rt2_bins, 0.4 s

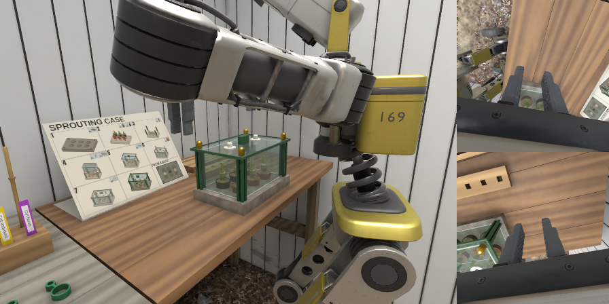R 349 -432 1063, 0 0 -100, -34 -94 0, 27. L 347 211 1074, 1 -1 -100, 94 -33 1, 27. Base. Camera 86 687 1156, 31 -92 -25, -95 -31 -2

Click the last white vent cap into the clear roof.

0 128 128 128 128 128 128 192 130 146 121 128 128 128 192 128 128 128
